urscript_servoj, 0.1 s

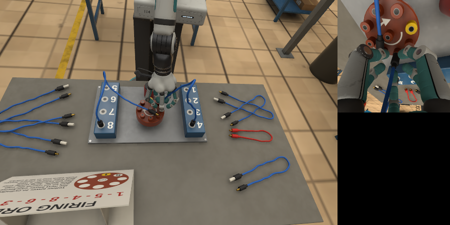R joints -3 30 122 14 16 -118, 556 46 928, 23 8 -97, -30 95 0, 36, tips 0 -27 146, 25 -8 146, 15 21 146, -15 21 146, -25 -8 146. Torso joints 755. Base. Camera 988 10 1537, -54 9 -84, -2 99 12
servoj([-0.0573, 0.5175, 2.1214, 0.2449, 0.2739, -2.0509])
rq_move(196)
set_thumb([0.000, -0.027, 0.146])
set_index([0.025, -0.008, 0.146])
set_middle([0.015, 0.021, 0.146])
set_ring([-0.015, 0.021, 0.146])
set_little([-0.025, -0.008, 0.146])
set_torso([0.755])
set_base([0.000, 0.000, 0.0000])

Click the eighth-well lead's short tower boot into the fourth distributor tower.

servoj([-0.0576, 0.5156, 2.1244, 0.2471, 0.2712, -2.0519])
set_index([0.025, -0.009, 0.147])
set_middle([0.015, 0.021, 0.147])
set_ring([-0.015, 0.021, 0.147])
set_little([-0.025, -0.008, 0.147])
set_base([0.000, 0.000, -0.0002])
